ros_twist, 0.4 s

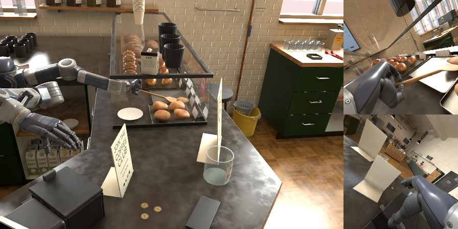R 457 -472 201, 36 -11 -93, 88 -29 38, 96, tips 15 -12 123, 21 106 124, 4 106 125, -13 107 122, -28 104 102. L 754 247 62, 44 41 -80, -30 -78 -56, 2, tips 17 -33 107, 19 -55 108, 7 -45 63, -10 -43 56, -22 -42 50. Camera 645 -1258 750, 17 86 -49, 98 -17 5

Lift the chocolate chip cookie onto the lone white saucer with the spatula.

right_twist: {linear: {x: 0.000, y: 0.000, z: 0.000}, angular: {x: 0.00, y: 0.00, z: 0.00}}
right_gripper: {position: 0.096}
right_thumb: {thumb_x: 0.000, thumb_y: 0.000, thumb_z: 0.000}
right_index: {index_x: 0.000, index_y: 0.000, index_z: 0.000}
right_middle: {middle_x: 0.000, middle_y: 0.000, middle_z: 0.000}
right_ring: {ring_x: 0.000, ring_y: 0.000, ring_z: 0.000}
right_little: {little_x: 0.000, little_y: 0.000, little_z: 0.000}
left_twist: {linear: {x: 0.000, y: 0.000, z: 0.001}, angular: {x: -0.19, y: 0.00, z: -0.06}}
left_gripper: {position: 0.000}
left_thumb: {thumb_x: 0.000, thumb_y: 0.000, thumb_z: 0.000}
left_index: {index_x: 0.000, index_y: 0.000, index_z: 0.000}
left_middle: {middle_x: 0.000, middle_y: 0.000, middle_z: 0.000}
left_ring: {ring_x: 0.000, ring_y: 0.000, ring_z: 0.000}
left_little: {little_x: 0.000, little_y: 0.000, little_z: 0.000}
